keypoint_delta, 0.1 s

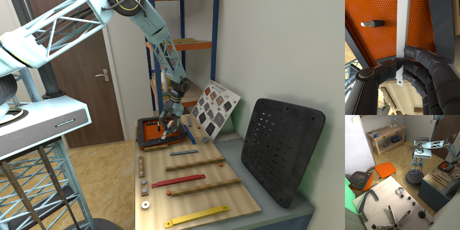R -53 500 885, -29 96 3, 94 29 -20, 0, tips 0 -13 176, 30 11 178, 0 11 177, -30 11 178. Base. Camera 588, -2 43 90, 100 5 0

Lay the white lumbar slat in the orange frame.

R514501548492497481484496491t500511495i500495498m500497499r500496498
